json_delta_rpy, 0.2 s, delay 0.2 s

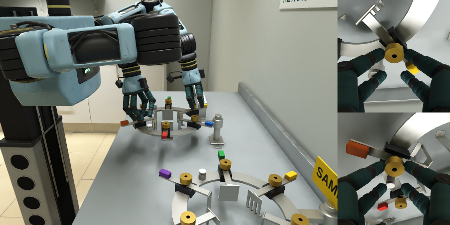R 270 6 135, 19 -15 -97, 61 79 0, 23, tips 18 -19 131, 19 21 132, -19 19 131, -19 -18 131. L 465 122 136, 24 -3 -97, 14 99 0, 23, tips 18 20 131, 19 -19 131, -19 -19 131, -19 18 131. Base. Camera 382 -721 452, -3 92 -39, 100 3 0

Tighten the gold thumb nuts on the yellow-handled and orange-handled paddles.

{"right": {"rotation": {"roll": -0.1, "pitch": 0.0, "yaw": -0.5}, "grip": 0.04, "thumb": {"thumb_x": 0.0, "thumb_y": 20.5, "thumb_z": -14.8}, "index": {"index_x": 0.0, "index_y": -27.2, "index_z": -25.4}, "middle": {"middle_x": 0.0, "middle_y": -26.6, "middle_z": -23.2}, "ring": {"ring_x": 0.0, "ring_y": 26.6, "ring_z": -23.2}}, "left": {"position": {"x": 0.2, "y": 0.4, "z": -0.1}, "rotation": {"roll": 0.0, "pitch": 0.0, "yaw": -1.0}, "grip": 0.03, "thumb": {"thumb_x": 0.5, "thumb_y": -20.0, "thumb_z": -14.8}, "index": {"index_x": 0.0, "index_y": 27.0, "index_z": -26.3}, "middle": {"middle_x": 0.0, "middle_y": 26.7, "middle_z": -23.3}, "ring": {"ring_x": 0.0, "ring_y": -26.0, "ring_z": -24.3}}}
